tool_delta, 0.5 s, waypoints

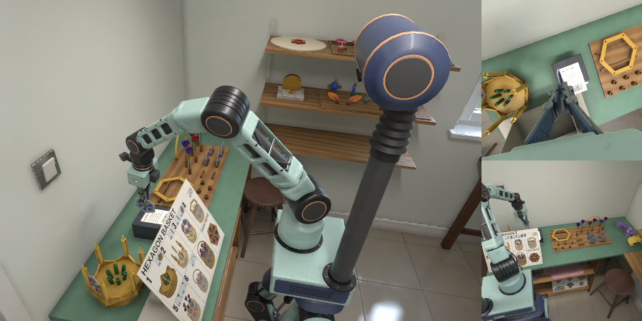R -303 760 856, -12 98 18, 25 -14 96, 4. Base. Camera 970, 3 55 83, 100 -6 0

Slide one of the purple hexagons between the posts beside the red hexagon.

R486332434518490436496 B500500500
